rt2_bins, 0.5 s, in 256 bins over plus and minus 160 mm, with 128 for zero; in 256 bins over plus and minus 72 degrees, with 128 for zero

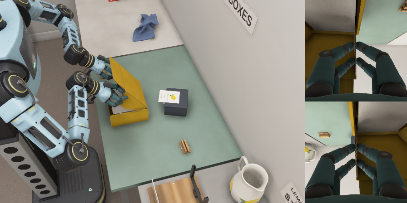R 419 -80 186, 74 -1 -67, 3 100 2, 0, tips 18 -7 130, 19 7 130, -19 7 130, -19 -7 131. L 418 89 185, 74 1 -67, -2 100 -2, 0, tips 19 5 131, 19 -9 130, -19 -8 131, -19 6 130. Base. Camera 349 -856 1107, 16 61 -78, 97 -26 0

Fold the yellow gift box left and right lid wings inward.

0 128 128 128 128 128 128 255 128 128 128 128 128 128 128 128 128 128 128 128 128 128 128 128 128 128 227 128 146 133 128 108 134 128 106 135 128 146 133 128 128 128
